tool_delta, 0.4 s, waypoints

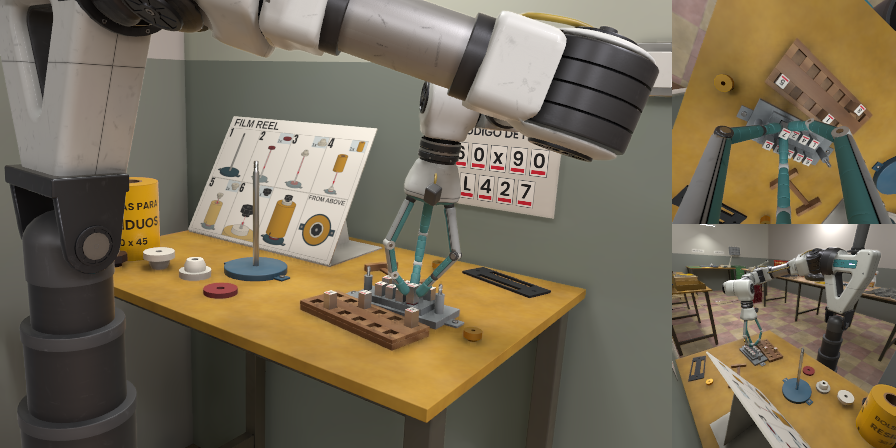R 131 312 930, -10 99 7, -77 -13 62, 14, tips 0 -12 199, 12 6 199, -13 7 199. Base. Camera 1162, 1 23 97, 100 -3 0

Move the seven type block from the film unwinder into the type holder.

R500499508500500500486t500500500i496500499m504498499 B500500500
